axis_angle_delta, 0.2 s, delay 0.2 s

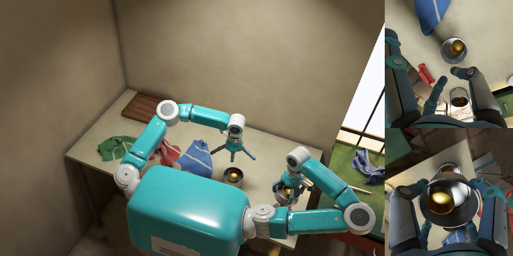R 285 -341 217, 0 -1 -100, -28 96 -1, 92, tips 0 -53 123, 54 0 123, 0 52 123, -52 0 123. L 397 -73 199, 0 0 -100, 98 18 0, 13, tips 0 13 123, 96 0 109, 0 -13 123, -96 0 109. Base. Camera -667 -269 1460, 66 24 -71, 35 -94 0

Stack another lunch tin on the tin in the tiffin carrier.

right position: 0.0 0.0 -1.1; gripper: 7.8; thumb: 0.0 2.5 -0.3; index: -3.6 0.3 -0.6; middle: -0.3 -3.8 -0.8; ring: 3.8 0.3 -0.8
left position: 0.0 0.0 0.0; gripper: 1.2; thumb: 0.0 -0.1 0.0; index: 0.0 0.0 0.0; middle: 0.0 0.0 0.0; ring: 0.0 0.0 0.0
base: 0.0 0.0 0.0
